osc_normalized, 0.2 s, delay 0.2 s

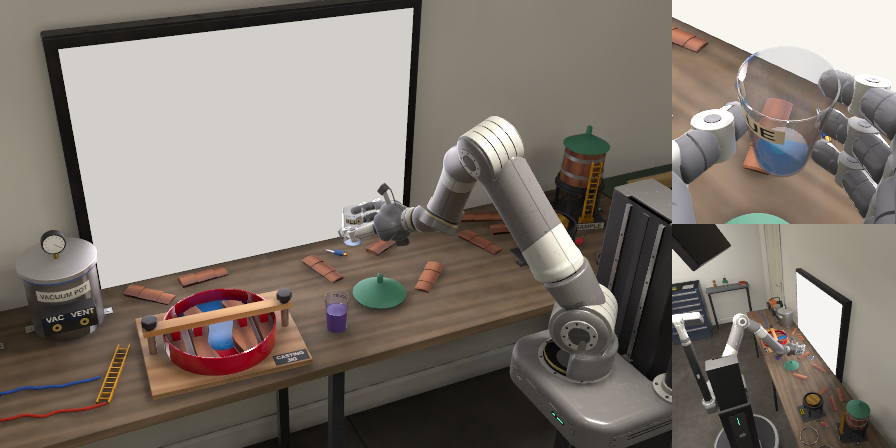R 254 -650 168, 45 -79 -42, -87 -50 0, 49, tips 0 -37 176, 30 33 178, 0 35 178, -30 34 178. Base. Camera 1022 939 1226, -35 -78 -51, -91 41 1

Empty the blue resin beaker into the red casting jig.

[-0.280, -0.014, -0.062, -0.001, -0.001, -0.084, 0.56, 0.000, 0.000, 0.000, 0.000, 0.000, 0.000, 0.000, 0.000, 0.000, 0.000, 0.000, 0.000, 0.000, 0.000, 0.000]
